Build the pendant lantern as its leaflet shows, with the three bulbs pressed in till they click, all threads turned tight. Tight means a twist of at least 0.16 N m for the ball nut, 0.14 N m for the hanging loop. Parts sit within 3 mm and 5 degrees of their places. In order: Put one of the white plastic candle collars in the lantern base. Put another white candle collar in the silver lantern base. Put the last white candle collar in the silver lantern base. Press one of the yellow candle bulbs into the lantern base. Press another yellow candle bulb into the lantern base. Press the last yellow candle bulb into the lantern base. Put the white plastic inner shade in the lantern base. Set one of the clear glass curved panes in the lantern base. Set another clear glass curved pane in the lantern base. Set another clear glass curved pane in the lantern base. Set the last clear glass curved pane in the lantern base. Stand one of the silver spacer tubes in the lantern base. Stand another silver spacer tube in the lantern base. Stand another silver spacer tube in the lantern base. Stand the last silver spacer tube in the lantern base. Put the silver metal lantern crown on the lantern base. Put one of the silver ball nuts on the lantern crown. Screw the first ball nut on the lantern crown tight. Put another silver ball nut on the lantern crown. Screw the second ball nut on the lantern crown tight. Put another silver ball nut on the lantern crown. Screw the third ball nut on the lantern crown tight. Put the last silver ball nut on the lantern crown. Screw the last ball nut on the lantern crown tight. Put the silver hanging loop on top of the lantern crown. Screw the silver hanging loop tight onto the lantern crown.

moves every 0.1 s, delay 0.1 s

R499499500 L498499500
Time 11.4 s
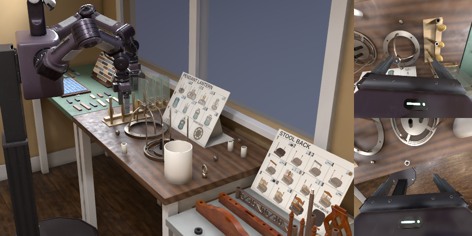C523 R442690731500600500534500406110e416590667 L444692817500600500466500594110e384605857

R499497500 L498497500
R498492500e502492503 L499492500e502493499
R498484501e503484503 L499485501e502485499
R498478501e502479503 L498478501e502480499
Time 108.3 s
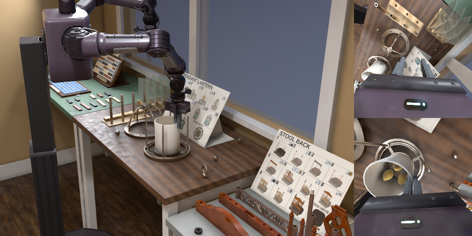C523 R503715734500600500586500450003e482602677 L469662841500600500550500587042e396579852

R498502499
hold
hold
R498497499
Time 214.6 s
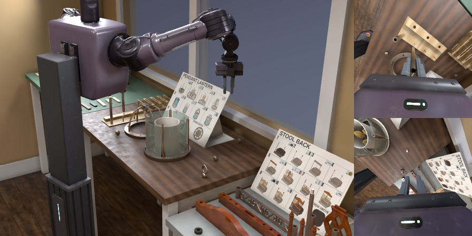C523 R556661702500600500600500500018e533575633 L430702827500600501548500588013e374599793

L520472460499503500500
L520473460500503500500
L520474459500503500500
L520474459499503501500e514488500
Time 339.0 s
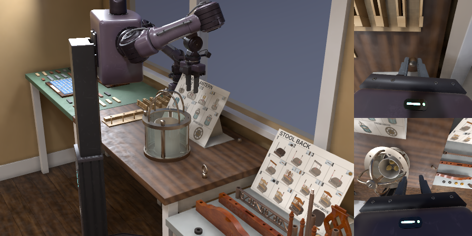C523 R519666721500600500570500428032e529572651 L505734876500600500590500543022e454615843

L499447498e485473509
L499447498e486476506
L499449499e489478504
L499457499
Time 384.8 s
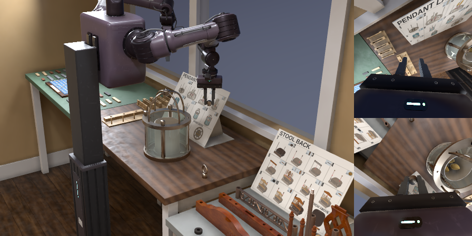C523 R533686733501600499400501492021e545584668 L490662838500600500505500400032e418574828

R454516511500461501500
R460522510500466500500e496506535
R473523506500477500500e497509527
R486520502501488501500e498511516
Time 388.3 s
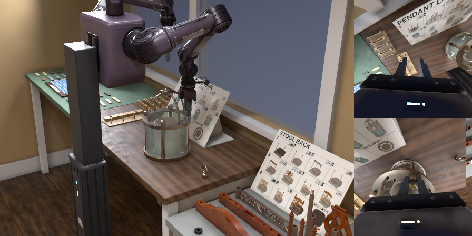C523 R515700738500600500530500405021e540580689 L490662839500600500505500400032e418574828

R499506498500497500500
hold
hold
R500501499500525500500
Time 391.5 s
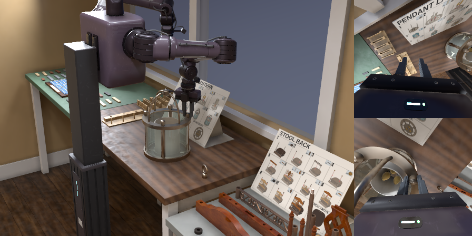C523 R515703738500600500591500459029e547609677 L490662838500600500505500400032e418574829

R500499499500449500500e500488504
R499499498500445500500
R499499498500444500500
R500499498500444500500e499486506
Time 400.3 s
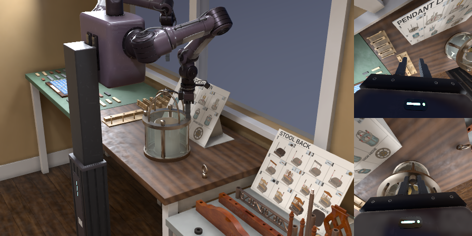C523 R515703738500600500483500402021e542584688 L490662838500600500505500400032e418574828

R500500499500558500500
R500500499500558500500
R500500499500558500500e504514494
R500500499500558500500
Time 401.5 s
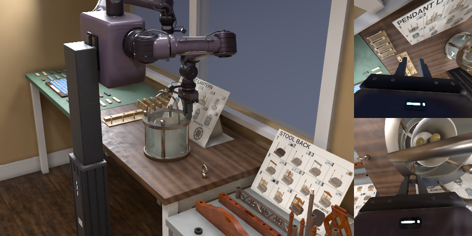C523 R515703738500600500462500592021e546603679 L490662838500600500505500400032e418574828

R499500499500558500500
R499500499500558500500e500500501
R499500499500558500500
R499500499500558500500e500501500
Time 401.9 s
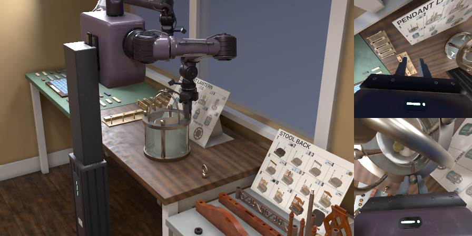C523 R515703738500600500558500582021e547606677 L490662838500600500505500400032e418574828

R499500499500558500500e500499501
R499500499500558500500
R499500499500558500500e500500501
R499500500500558500500e500498502
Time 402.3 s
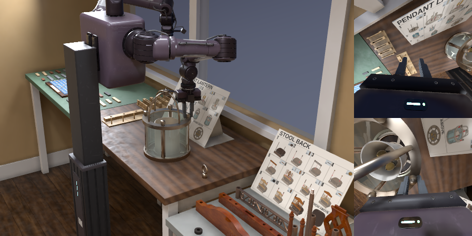C523 R515703738500600500599500517021e547607677 L490662838500600500505500400032e418574828

R499500500500556500510
R499500500500544500508e500509498
R500500500500528500500
R499500499500503500500
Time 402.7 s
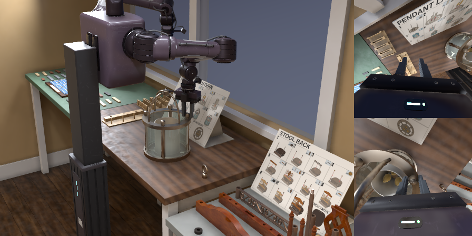C523 R515703738500600500584500446031e547608677 L490662838500600500505500400032e418574828

R499499498500479500500
R500499498500459500500e500490504
R499499498501447500500
R499499498500443500500e500487505 Le503500500
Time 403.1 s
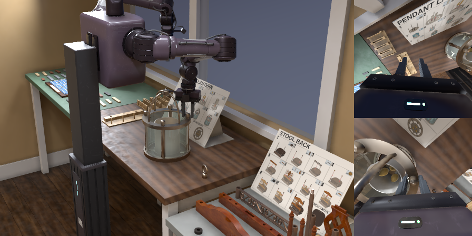C523 R515703738500600500599500483029e546607678 L490662839500600500505500400032e418574828

R500500498500442500500
R500500499500442500500e499486506
R499499498500442500500
R500499498500442500500
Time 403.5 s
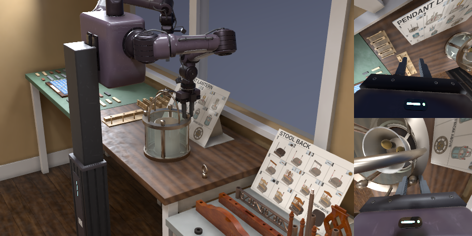C523 R515703738500600500575500566029e546601680 L490662839500600500505500400032e418574829

R500500498500442500500e497487508
R500499499500442500500
R499499499500442500500e496485509
R499499499501442500500
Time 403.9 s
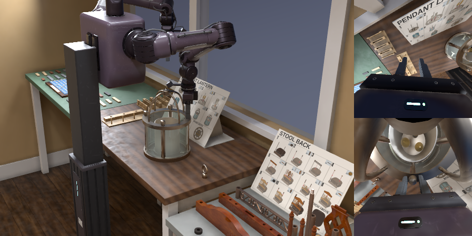C523 R515703738500600499484501599029e545593684 L490662838500600500505500400032e418574829

R500499498501442500500
R500500498500442500500e494485510
R500500498500442500500
R499499499500442500500
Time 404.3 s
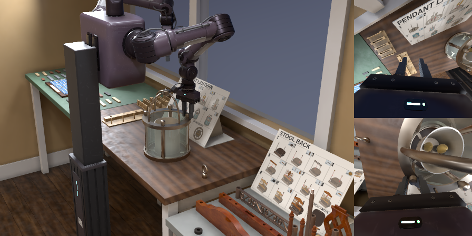C523 R515703738500600500413501549029e542587687 L490662838500600500505500400032e418574828

R499499499500442500500e496491506
R500499499500442500500e498495503
R500500498500442500500e501501499
R500499498500442500500e500500500
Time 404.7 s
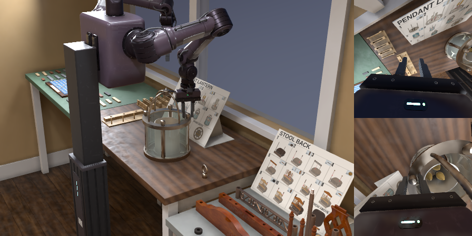C523 R515703738501600500407500462029e541584689 L490662839500600500505500400032e418574829

R500499498500442500500e501502499
R499499499500442500500e501502499
R499500499500442501483e500500501
R500500499500442500500
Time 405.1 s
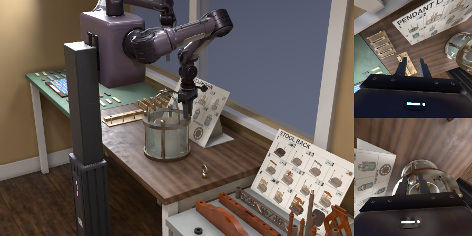C523 R515703738500600500461500408029e541584688 L490662838500600500505500400032e418574828

R500499499500446500500
R499499498500467500500
R499499498500489500500
hold
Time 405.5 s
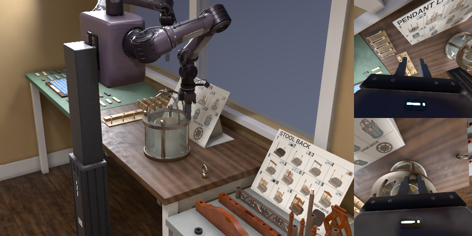C523 R515703738500600500523500403022e540580691 L490662839500600500505500400032e418574829

hold
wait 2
R500500499500525500500
R500500499500550500500
R500500499501558500500
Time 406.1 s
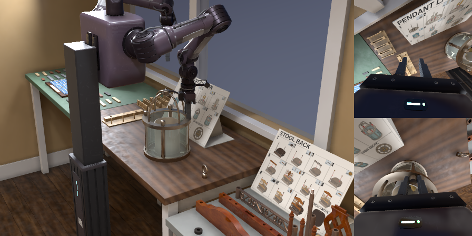C523 R515703738500600500508500400022e540582690 L490662839500600500505500400032e418574829

R500500499501558500500
R500500499500558500500
R500500499500558500500e505515493
R500500499500558500500
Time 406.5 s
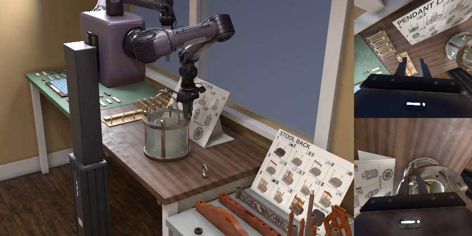C523 R515703738500600500427500431022e544589685 L490662839500600500505500400032e418574829

R499500499500558500500
R499500499500558500500
R499500499500558500500e502513496
R499500499500558500500
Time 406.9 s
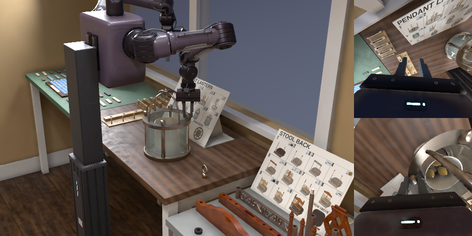C523 R515703738500600500401500514022e545596682 L490662839500600500505500400032e418574829

R499500499500558500500
R499500499500558499500
R499500499500558499500e501513497
R499500499500558500500
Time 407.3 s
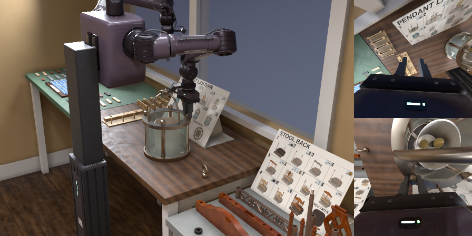C523 R515703738500600500459500591022e546604679 L490662838500600500505500400032e418574829

R499500499500558500500
R499500499500558500500e500505499
R499500499500558500500e500496502
R499500499500558500500
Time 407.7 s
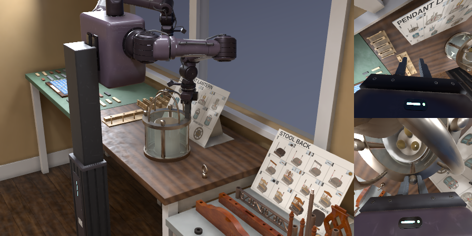C523 R515703738500600500535500594022e546607678 L490662838500600500505500400032e418574829

R499500499500558500500e500502500
R499500499500559500500e500499501
R499500499500558500500e500501500
R499500499500558500500e500501500
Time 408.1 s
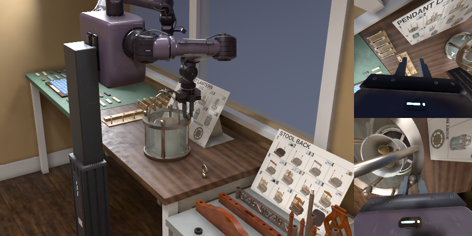C523 R515703738500600500598500520022e547607677 L490662838500600500505500400032e418574829

R499500499500556500510e500502500
R499500499500546500508
R499500499500531500500
R499500499500507500500
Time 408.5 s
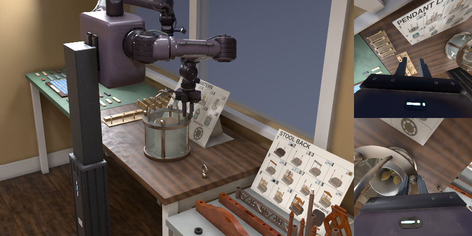C523 R515703738500600500585500447023e547608677 L490662838500600500505500400032e418574828

R500500499500483500500
R500500499501462500500e500490503
R499499498501448500500
R499499498500443500500
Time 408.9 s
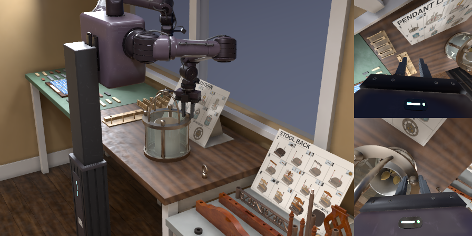C523 R515703738499600500595501470030e547607677 L490662839500600500505500400032e418574828

R500500498500442500500
R500499499500442500500e498487508
R500499499500442500500
R500499498500442500500e498485507
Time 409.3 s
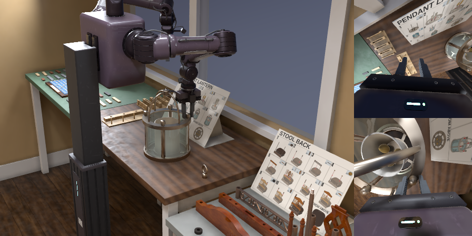C523 R515703738500600499577501564030e546600681 L490662838500600500505500400032e418575828

R499499498501442500500
R499500498501442500500e497485507
R500500498500442500500
R500499499500442500500
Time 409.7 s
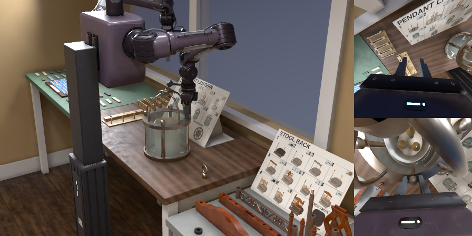C523 R515703738500600500509500600030e545595683 L490662839500600500505500400032e418574829

R500499499501442500500e494485510
R499499499501442500500
R499499498500442500500
R499499498500442500500
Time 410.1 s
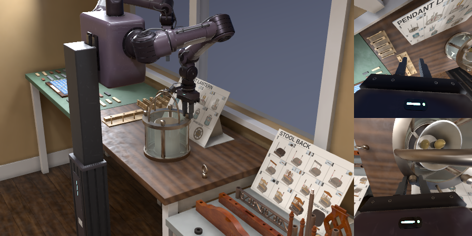C523 R515703738500600500421500561030e542586688 L490662839500600500505500400032e418574828

R500500498500442500500e498493503
R500500499501442500500
R500500498500442500500e501500499
R500499499500442500500e502504498
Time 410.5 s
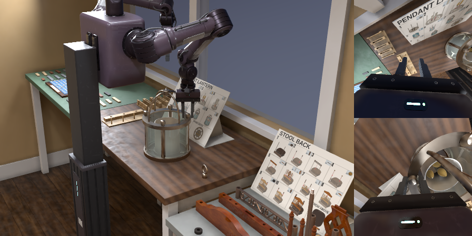C523 R515703738500600500401500487030e541584689 L490662839500600500505500400032e418574829

R500499499500442500500e501501499
R500499499500442500500e501501499
R499500498500442500500
R499500498500442500500
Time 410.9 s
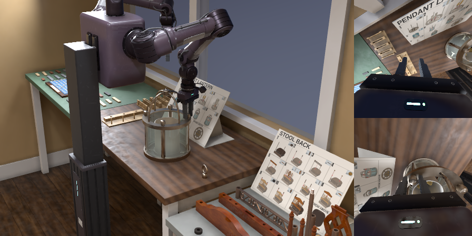C523 R515703738500600500448500414030e542585688 L490662838500600500505500400032e418574829

R499499499500445500482
R499499499500457500500
R500499499500473500500
R500499498500497500500
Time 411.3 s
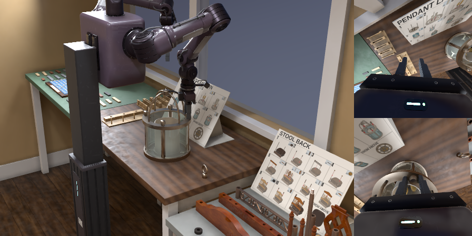C523 R515703738500600500525500403030e539579692 L490662839500600500505500400032e418574829

R500500499501521501500
R500500499501541500500
R500500499500553500500
R500500499500557500500
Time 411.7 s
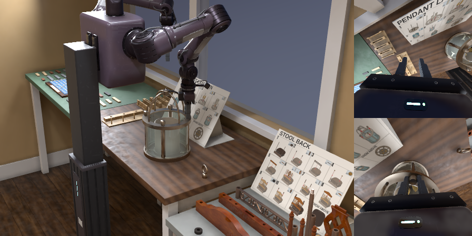C523 R515703738500600500501500400022e540582690 L490662838500600500505500400032e418574829

R500499499500558500500
R500499499500558500500
R500499499500558500500
R500499499500558500500e504514494
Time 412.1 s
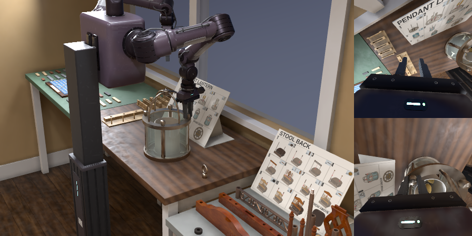C523 R515703738500600500423500436021e543589686 L490662839500600500505500400032e418574829

R500499499500558500500
R499499499500558500500
R499499499500558500500
R499499499500558500500e502513495
